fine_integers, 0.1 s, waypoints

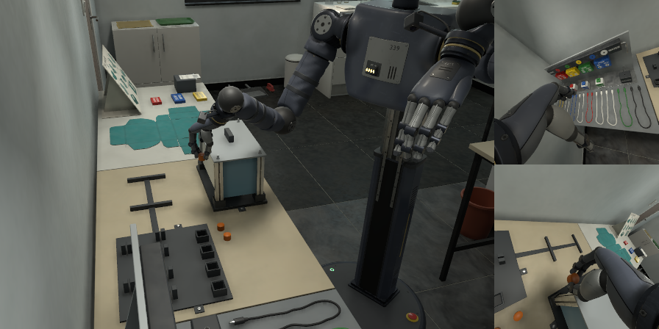R 524 -344 1020, 0 1 -100, 16 -99 -1, 15, tips 16 30 124, 24 60 126, 6 60 125, -10 43 56, -22 42 51. L 599 331 1324, 0 0 -100, -100 0 0, 96, tips 15 12 123, 21 -106 124, 4 -106 125, -13 -107 122, -28 -104 102. Base. Camera 1279 595 1638, -63 -62 -48, -70 71 1
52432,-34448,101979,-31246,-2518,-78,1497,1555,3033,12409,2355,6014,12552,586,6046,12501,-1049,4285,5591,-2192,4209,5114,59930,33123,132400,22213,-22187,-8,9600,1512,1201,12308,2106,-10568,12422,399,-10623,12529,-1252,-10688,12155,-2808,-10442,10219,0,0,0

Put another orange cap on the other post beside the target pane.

49966,-33917,103829,-30983,-5105,37,110,1718,4402,12002,2224,5281,12326,564,5374,12218,-1072,4320,5569,-2126,4135,5141,59960,33014,132428,22224,-22198,-11,9600,1512,1200,12309,2106,-10568,12422,399,-10623,12529,-1252,-10688,12155,-2808,-10442,10219,22,-1,-11
